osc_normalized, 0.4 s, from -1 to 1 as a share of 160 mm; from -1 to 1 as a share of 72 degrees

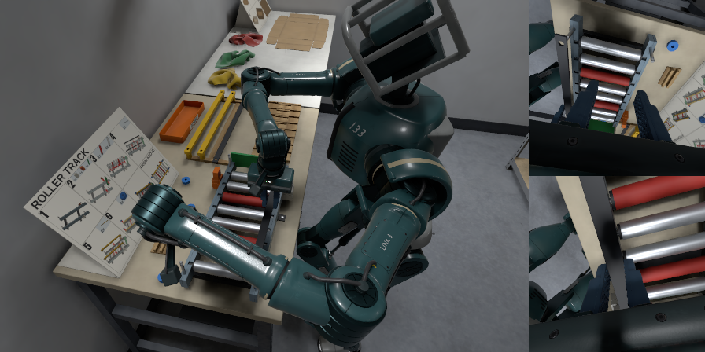R 320 84 154, 1 -1 -100, 98 -22 1, 19. L 477 292 263, -8 -33 -94, 98 -22 -1, 45. Base. Camera 338 681 843, 0 -71 -70, -100 0 0

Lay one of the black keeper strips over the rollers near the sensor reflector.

[-0.002, 0.004, -0.060, 0.000, 0.000, 0.000, 0.83, 0.000, 0.000, 0.000, 0.000, 0.000, 0.000, 0.19, 0.000, 0.000, 0.000]
